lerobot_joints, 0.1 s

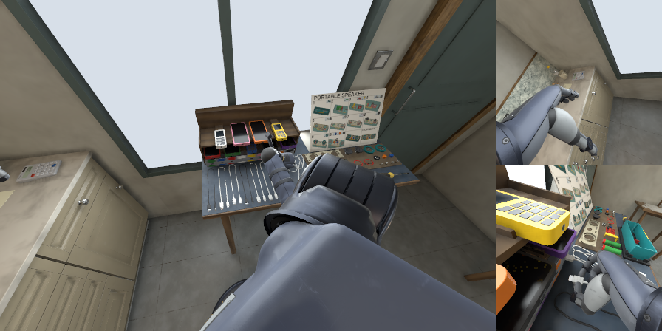R joints -4 14 36 91 -29 -81 109, 314 -644 18, 29 -32 -90, -69 -72 4, 4, tips 19 34 107, 18 61 108, 6 45 62, -10 43 56, -22 42 51. L joints 84 15 -50 88 45 -108 51, 608 60 454, 0 0 -100, -100 0 0, 96, tips 15 12 123, 21 -106 124, 4 -106 125, -13 -107 122, -28 -104 102. Torso joints 844. Base. Head -53 50. Camera 97 -61 691, 39 -51 -76, -79 -61 0
{"right_j1.pos": -3.7, "right_j2.pos": 14.5, "right_j3.pos": 35.6, "right_j4.pos": 91.4, "right_j5.pos": -29.1, "right_j6.pos": -81.4, "right_j7.pos": 108.7, "right_grip.pos": 5, "right_thumb_x.pos": 18.5, "right_thumb_y.pos": 33.5, "right_thumb_z.pos": 106.5, "right_index_x.pos": 17.9, "right_index_y.pos": 60.5, "right_index_z.pos": 108.3, "right_middle_x.pos": 6.4, "right_middle_y.pos": 45.3, "right_middle_z.pos": 62.3, "right_ring_x.pos": -10.1, "right_ring_y.pos": 43.1, "right_ring_z.pos": 55.8, "right_little_x.pos": -22.0, "right_little_y.pos": 41.6, "right_little_z.pos": 50.7, "left_j1.pos": 84.0, "left_j2.pos": 15.3, "left_j3.pos": -50.4, "left_j4.pos": 88.3, "left_j5.pos": 45.5, "left_j6.pos": -107.9, "left_j7.pos": 50.6, "left_grip.pos": 100, "left_thumb_x.pos": 15.1, "left_thumb_y.pos": 12.0, "left_thumb_z.pos": 123.1, "left_index_x.pos": 21.1, "left_index_y.pos": -105.6, "left_index_z.pos": 124.2, "left_middle_x.pos": 4.0, "left_middle_y.pos": -106.2, "left_middle_z.pos": 125.3, "left_ring_x.pos": -12.5, "left_ring_y.pos": -106.9, "left_ring_z.pos": 121.5, "left_little_x.pos": -28.1, "left_little_y.pos": -104.4, "left_little_z.pos": 102.2, "t1.pos": 843.5, "forward.pos": 0.0, "left.pos": 0.0, "turn_left.pos": 0.0, "pan.pos": -52.6, "tilt.pos": 49.7}

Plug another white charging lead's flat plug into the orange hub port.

{"right_j1.pos": 1.0, "right_j2.pos": 15.7, "right_j3.pos": 35.3, "right_j4.pos": 86.3, "right_j5.pos": -31.6, "right_j6.pos": -83.0, "right_j7.pos": 111.2, "right_grip.pos": 0, "right_thumb_x.pos": 18.2, "right_thumb_y.pos": 38.7, "right_thumb_z.pos": 104.4, "right_index_x.pos": 18.9, "right_index_y.pos": 54.5, "right_index_z.pos": 105.3, "right_middle_x.pos": 6.4, "right_middle_y.pos": 44.5, "right_middle_z.pos": 62.9, "right_ring_x.pos": -10.2, "right_ring_y.pos": 43.3, "right_ring_z.pos": 55.7, "right_little_x.pos": -21.6, "right_little_y.pos": 41.7, "right_little_z.pos": 50.6, "left_j1.pos": 84.0, "left_j2.pos": 15.2, "left_j3.pos": -50.5, "left_j4.pos": 88.0, "left_j5.pos": 45.5, "left_j6.pos": -107.8, "left_j7.pos": 50.5, "left_grip.pos": 100, "left_thumb_x.pos": 15.0, "left_thumb_y.pos": 12.0, "left_thumb_z.pos": 123.1, "left_index_x.pos": 21.1, "left_index_y.pos": -105.6, "left_index_z.pos": 124.2, "left_middle_x.pos": 4.0, "left_middle_y.pos": -106.2, "left_middle_z.pos": 125.3, "left_ring_x.pos": -12.6, "left_ring_y.pos": -106.9, "left_ring_z.pos": 121.5, "left_little_x.pos": -28.2, "left_little_y.pos": -104.4, "left_little_z.pos": 102.2, "t1.pos": 843.5, "forward.pos": -0.1, "left.pos": 0.0, "turn_left.pos": 0.0, "pan.pos": -52.5, "tilt.pos": 49.7}
